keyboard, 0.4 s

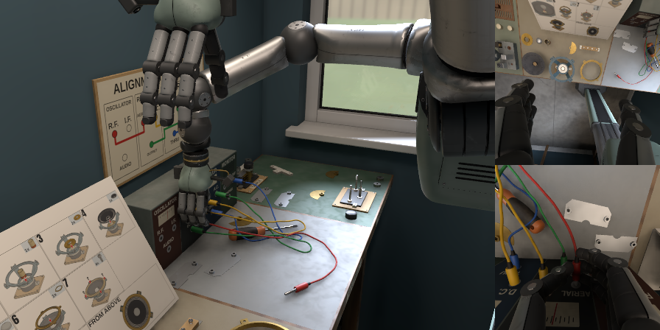R -120 522 969, 0 100 0, -31 0 -95, 8, tips 0 -14 144, 23 7 145, 0 11 147, -23 9 146. L -64 128 556, 0 100 0, 36 0 93, 126, tips 0 76 145, 23 -74 147, 0 -74 147, -23 -74 147. Base. Camera 622, 0 37 93, 100 0 0

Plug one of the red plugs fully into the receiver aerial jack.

R> d10 f4 s5 i1 e4 j2 z12 thumb 0 -22 9 index 0 18 4 middle 0 18 4 ring 0 18 4 L> a1
